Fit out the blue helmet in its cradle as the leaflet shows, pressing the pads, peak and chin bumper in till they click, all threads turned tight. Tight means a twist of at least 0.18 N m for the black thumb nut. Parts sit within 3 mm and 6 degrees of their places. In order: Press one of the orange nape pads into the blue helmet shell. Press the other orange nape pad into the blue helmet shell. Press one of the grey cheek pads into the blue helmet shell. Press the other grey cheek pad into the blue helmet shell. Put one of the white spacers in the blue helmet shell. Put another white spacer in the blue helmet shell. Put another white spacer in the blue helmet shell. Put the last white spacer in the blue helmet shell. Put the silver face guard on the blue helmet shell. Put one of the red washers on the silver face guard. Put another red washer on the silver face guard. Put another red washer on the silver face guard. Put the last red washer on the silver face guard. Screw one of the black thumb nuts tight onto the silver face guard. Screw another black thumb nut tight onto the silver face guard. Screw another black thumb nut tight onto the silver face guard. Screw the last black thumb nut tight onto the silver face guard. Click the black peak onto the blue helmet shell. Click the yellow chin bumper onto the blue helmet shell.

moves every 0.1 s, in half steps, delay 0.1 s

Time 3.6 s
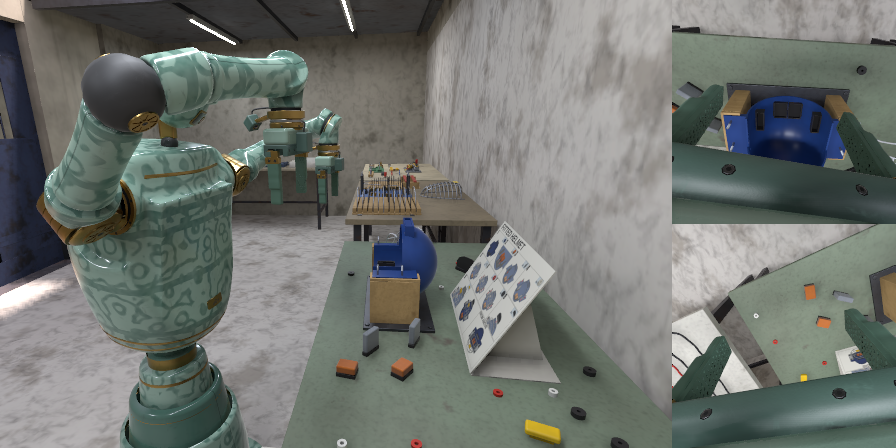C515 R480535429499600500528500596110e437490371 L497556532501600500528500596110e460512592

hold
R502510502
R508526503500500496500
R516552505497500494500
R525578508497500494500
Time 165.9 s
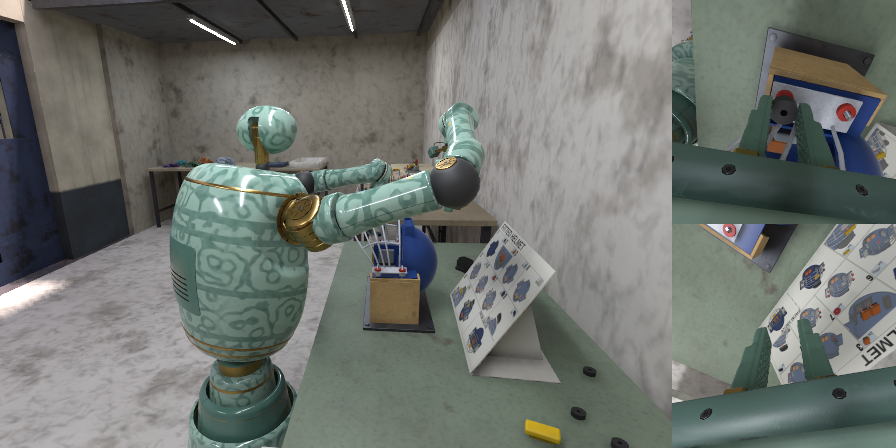C515 R577556485500600500577500564027e557528421 L539596569500600500599500490024e473553595

L498512500
hold
hold
L499504514500500500510
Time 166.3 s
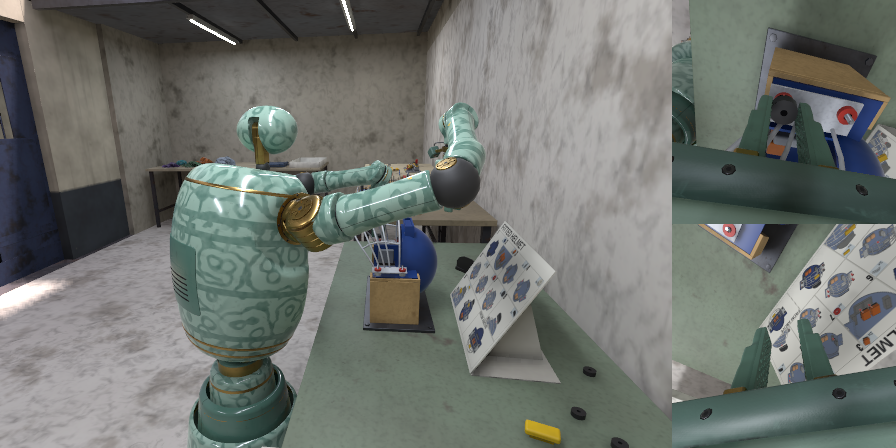C515 R577556485500600500577500564027e557528421 L539597569500600500599500490024e473554595

L500506526500500500504
L496504522
L490500505
L490498477
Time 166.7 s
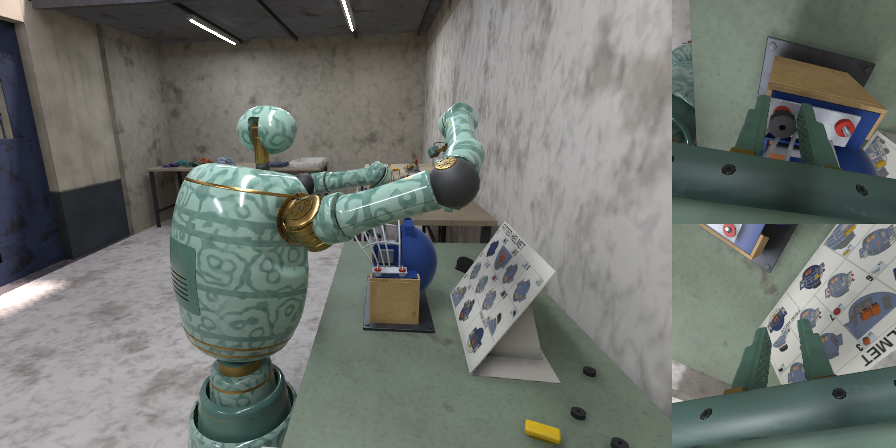C515 R577556485500600500577500564027e557528421 L538598572500600500599500490028e472555596

L490498455
L498498456
L509498483
L512498519
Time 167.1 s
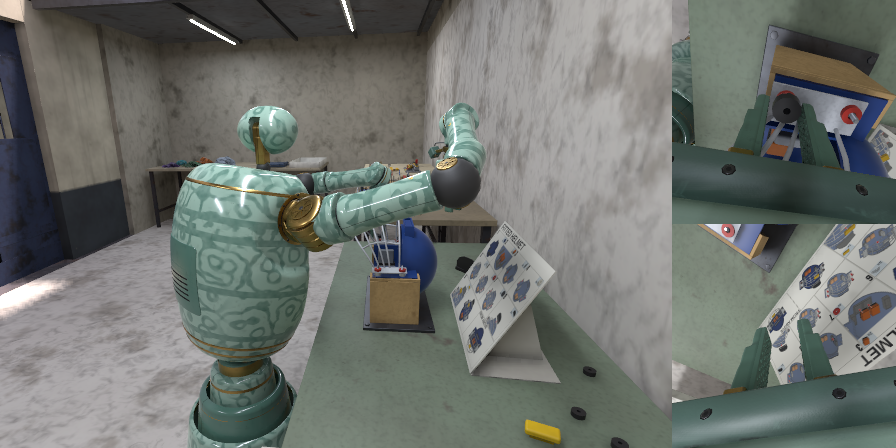C515 R577556485500600500577500564027e557528421 L538598566500600501600500490028e473554594

L508500541
L495500537
L485500513
L484500479
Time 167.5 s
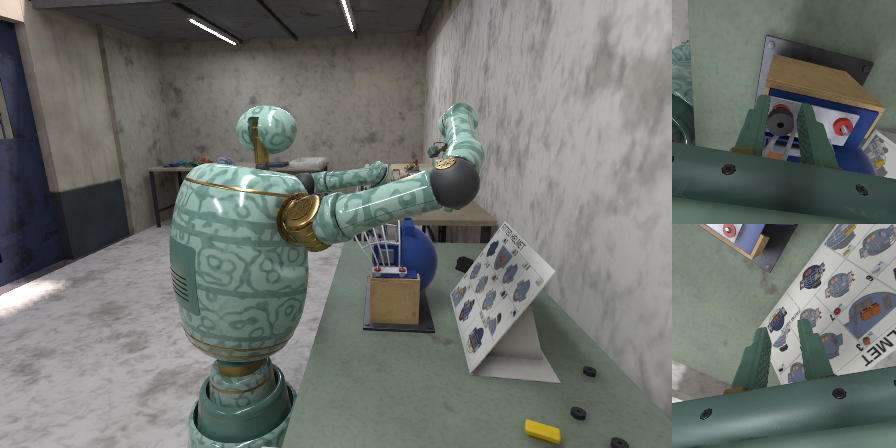C515 R577556485500600500577500564027e557528421 L539598572500600500599500490028e472555595

L490498457
L498498456
L509498483
L512498517
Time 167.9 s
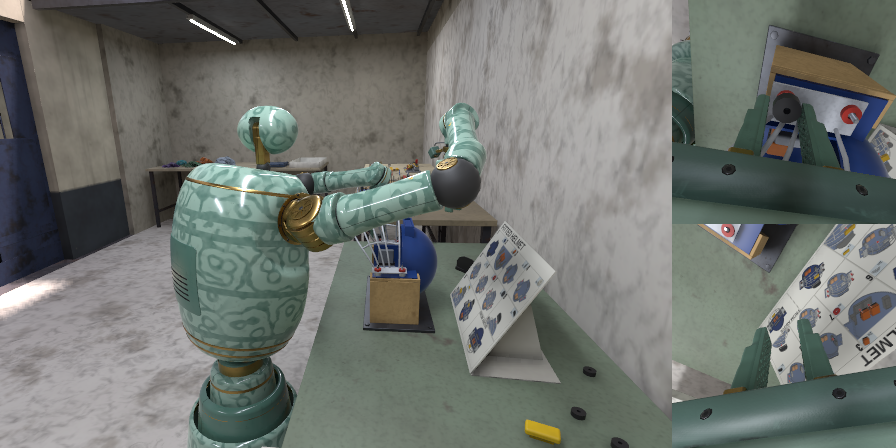C515 R577556485499600500577500564027e557528421 L538598567500600501600500490028e473554595

L510500541
L495500537
L485500515
L484500479
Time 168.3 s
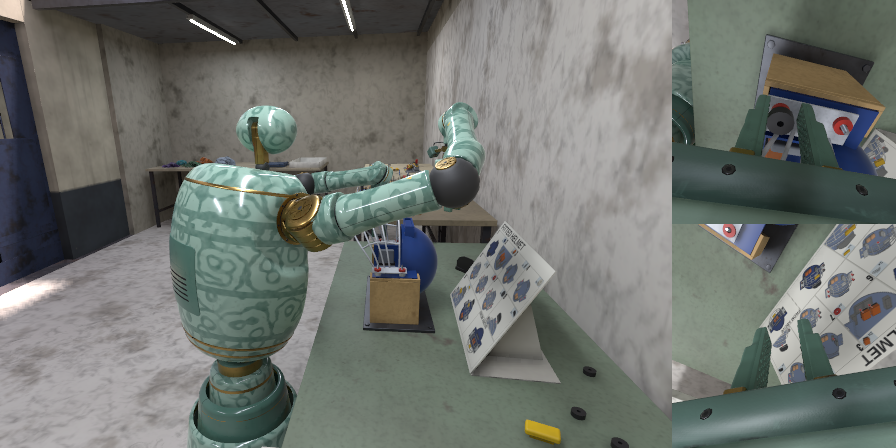C515 R577556485500600500577500564027e557528421 L539598572500600500599500490028e472555595

L488500457
L498500458
L506500481
L512498517
